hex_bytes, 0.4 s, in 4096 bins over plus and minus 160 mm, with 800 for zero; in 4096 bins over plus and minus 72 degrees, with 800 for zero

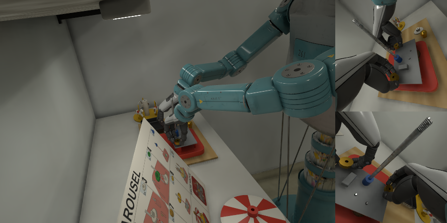R -45 458 811, 0 100 1, -100 1 -6, 18, tips 16 31 124, 23 64 125, 6 64 124. L -20 457 689, 0 100 -1, 71 -1 -71, 19, tips 15 -31 124, 24 -65 125, 7 -65 125. Base. Camera 1338, -6 44 90, 99 13 0

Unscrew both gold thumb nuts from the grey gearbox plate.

8087FA806805802442F768008008008037EE7F98017F48098077FF7FE804801445F6A8067F27FE7FC8168007F38227FE800800800
